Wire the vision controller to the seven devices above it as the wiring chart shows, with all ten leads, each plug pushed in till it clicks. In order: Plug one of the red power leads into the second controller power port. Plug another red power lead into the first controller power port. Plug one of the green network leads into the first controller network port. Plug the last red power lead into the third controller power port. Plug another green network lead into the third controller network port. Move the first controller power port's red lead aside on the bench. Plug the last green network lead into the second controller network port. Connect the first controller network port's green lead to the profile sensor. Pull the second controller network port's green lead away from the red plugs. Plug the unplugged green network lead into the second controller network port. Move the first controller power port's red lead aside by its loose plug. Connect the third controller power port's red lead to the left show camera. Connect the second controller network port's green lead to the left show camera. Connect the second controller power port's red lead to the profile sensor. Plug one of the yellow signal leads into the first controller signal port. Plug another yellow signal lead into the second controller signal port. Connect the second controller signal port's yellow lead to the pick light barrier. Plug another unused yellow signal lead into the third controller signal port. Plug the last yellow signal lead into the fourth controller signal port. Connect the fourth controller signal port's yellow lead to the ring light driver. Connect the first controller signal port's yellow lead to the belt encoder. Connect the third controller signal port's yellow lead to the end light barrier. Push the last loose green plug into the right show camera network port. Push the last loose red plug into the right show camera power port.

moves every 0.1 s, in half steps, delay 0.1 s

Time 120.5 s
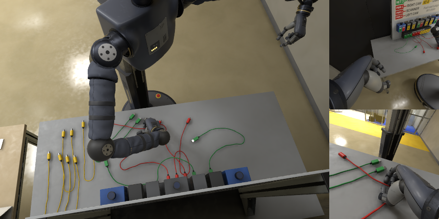C566 R474778345458591497493500600002t517534607i518560608m506543574r490540566l479539560e445686297 L648704435453588492483500598016t515475624i515432625m507457574r490460566l478461560e597672491

Rt500501500i501495500
Rt500502500i501495500
Rt500502500i500495500
Rt500503500i500495499
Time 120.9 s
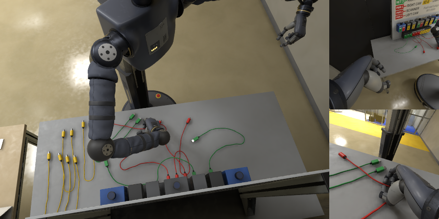C566 R474778345458591497493500600000t517536607i519554608m506543574r490540566l479539560e445686297 L648704435453588492483500598016t515475624i515432625m507457574r490460566l478461560e597672491

Rt500504499i501495498
Rt500505499i501495498
Rt500505499
Rt500503498
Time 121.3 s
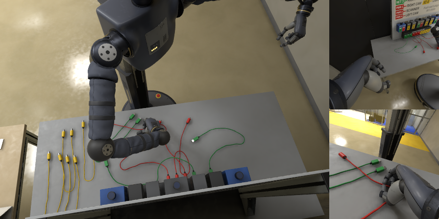C566 R474778345458591497493500600000t518538607i519552609m506543574r490540566l479539560e445686297 L648704435453588492483500598016t515475624i515432625m507457574r490460566l478461560e597672491

Rt500506496i501493496m500500497r500500497l500500498
Rt501509494i502491493l501500497
R500498500i502491494m500500497r500500497
R500488500m500500497r500500497l501501497
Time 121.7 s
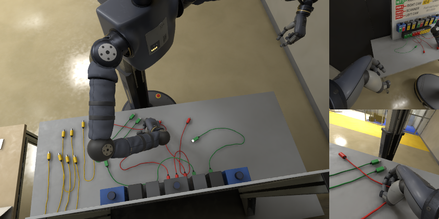C566 R474778345458591497493500600000t518538607i519551608m506543572r490540563l479539557e445686297 L648704435453588492483500598016t515475624i515432625m507457574r490460566l478461560e597672491

R499474498m500500497r500500497
R495458494500504500500m500500497r500500497l500500498
R488448487500508500500m500500497r500500497l500500498
R466452460501516502500m500500497l500500498
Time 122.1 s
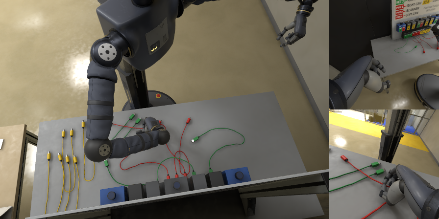C566 R474772345458591497494500600000t518538607i519551608m507543568r490540560l479540555e443682296 L648704435453588492483500598016t515475624i515432625m507457574r490460566l478461560e597672491

R447464435501522502500m500500497r500501497l500501498
R437480420500524500500m500500497l500501498
R433492418500526500500m500501498
R434498420500526500500r499501499l500501499
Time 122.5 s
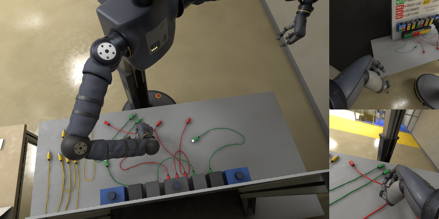C566 R464764332458591504509500600000t518538607i519551608m507543564r490541557l479541552e425673296 L648704435453588492483500598016t515475624i515432625m507457574r490460566l478461560e597672491

R435504418500524500500m500501499
R437514420501524502500r499502499
R441526426501524502500
R461542450498518501500
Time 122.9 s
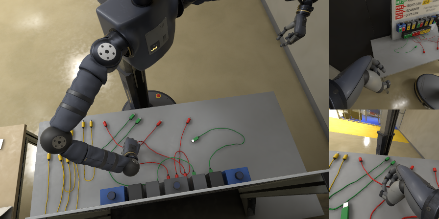C566 R448766313460591514531499595000t518538607i519551608m507545563r490542556l478542551e412668300 L648704435453588492483500598016t515475624i515432625m507457574r490460566l478461560e597672491

R481552474498510501500
R492548486498504501500
R499540488i502492495
R500526490t500504497i500498497m500500502r500499502l500499501
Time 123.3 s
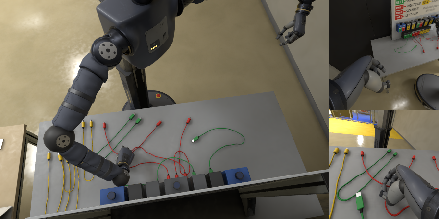C566 R444775309461591516537500593000t518538607i519551608m507545563r490543556l478542551e416673300 L648704437453588492483500598016t515475624i515432625m507457574r490460566l478461560e597672491

Rt500495499i499508499m500499504r500499504l501498503
R502504489t499489501i498515500m500499509r501497507l501498505 L500500490
Rt499487502i498515500m500499505r500498507
Rt500492502m500500503r500499505
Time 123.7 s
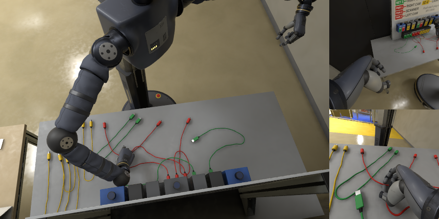C566 R444777309461591516537500593002t517534606i518559607m507544568r490541560l479540554e416674300 L648704436453588492483500599016t515475624i515432625m507457574r490460566l478461560e597672491

Rt500497499i500503500m499500504r500501503l500500502
Rt500500499r500500502
Rr500500501l500500502
Rl500500502
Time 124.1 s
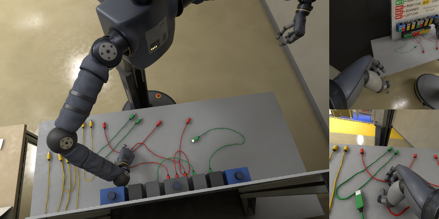C566 R444777309461591515537500593014t517526606i518568607m506543574r490540566l478539558e416673300 L648704436453588492483500599016t515475624i515432625m507457574r490460566l478461560e597672491

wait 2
R505502489
R505490489
R505474489
R506454488 L502500493
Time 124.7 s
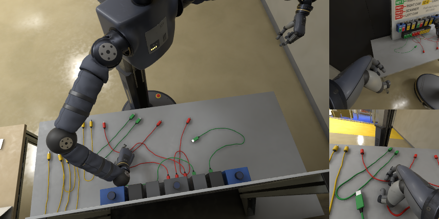C566 R443776309460590516536499593014t517526606i518568607m506543574r490540566l478540559e415672300 L648704435453588492483500598016t515475624i515432625m507457574r490460566l478461560e597672491

R507438485
R507436485
R505442489
R505466489
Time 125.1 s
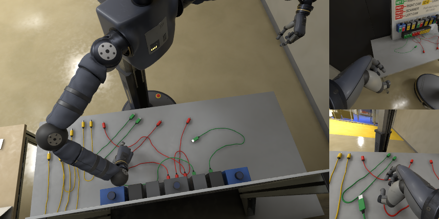C566 R444763309461591515537500593014t517526606i518568607m506543574r490540566l478540559e408665302 L648704436453588492483500598016t515475624i515432625m507457574r490460566l478461560e597672491

R500490497
hold
hold
hold
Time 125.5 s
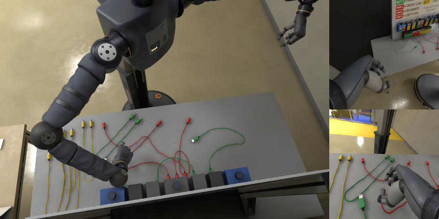C566 R444760308461591515537500593014t517526606i518568607m506543574r490540566l478540559e407664303 L648704435453588492483500598016t515475624i515432625m507457574r490460566l478461560e597672491

hold
R501490504 L484500499
R503478510 L469500498
R504468522 L456500500
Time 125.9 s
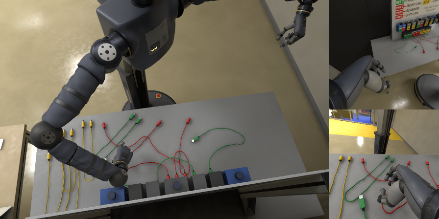C566 R444759308461591516537500593014t517526606i518568607m506543574r490540566l478540559e406664303 L647704435453588492483500598016t515475624i515432625m507457574r490460566l478461560e596672493

R506464532 L451498501
R510466537 L467498499
R510472537
R507486522
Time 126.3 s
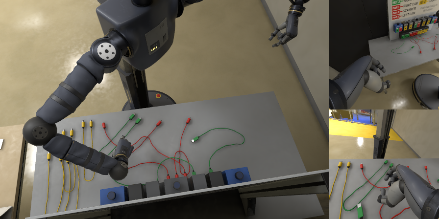C566 R446751316461591515537500593014t517526606i518568607m506543574r490540566l478540559e401660306 L638704435454588492483500599016t515475624i515432625m507457574r490460566l478461560e592671501

R503496508
L500500500
hold
hold
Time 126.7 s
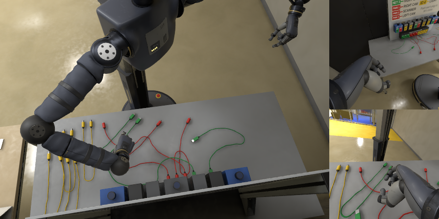C566 R446750317461591515537500593014t517526606i518568607m506543574r490540566l478540559e401660306 L638704434453588492483500598016t515475624i515432625m507457574r490460566l478461560e592671501

R500500500
B500500498
B500500492
B500500481
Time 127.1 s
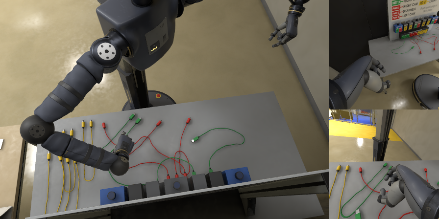C566 R446750318461591516537500593014t517526606i518568607m506543574r490540566l478540559e400660307 L638704434453588492483500599016t515475624i515432625m507457574r490460566l478461560e592671500

B500500471
L498498497 B500500462
R497500500 B500500454
R497500500 L499500496 B500500445
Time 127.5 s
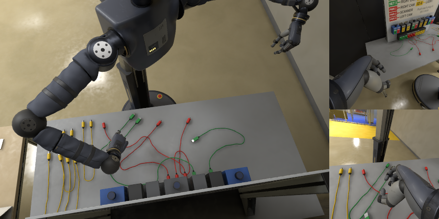C566 R436750321463591519546500589014t517526606i518568607m506543574r490540566l478540559e387660316 L638704418453588497493500600016t515475624i515432625m507457574r490460566l478461560e600671487

B500500439
B500500433
R498500501 B500500429
R498500501500502500500 B500500425
